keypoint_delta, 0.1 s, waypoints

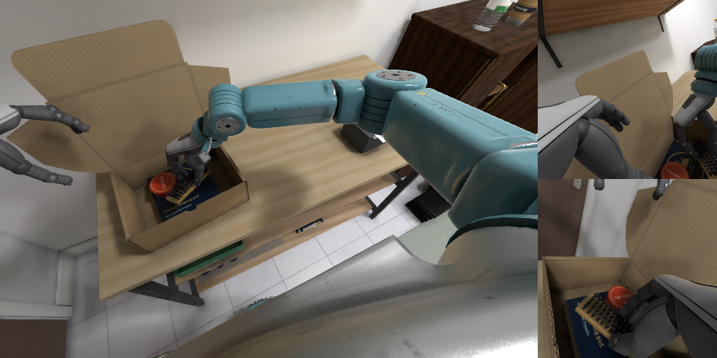R -196 431 292, -10 97 -24, -92 0 39, 26, tips 15 24 125, 21 65 126, 4 66 125. L -337 275 240, 36 89 28, -1 30 -95, 81, tips 15 1 125, 21 -95 125, 4 -95 125. Base. Camera 533, 0 83 56, 100 0 0

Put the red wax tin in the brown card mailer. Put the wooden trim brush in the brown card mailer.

R500540499483500507512500496t501510498i499492498m500498499 L450446482554473549493471529i500499500m500499500 B500500500
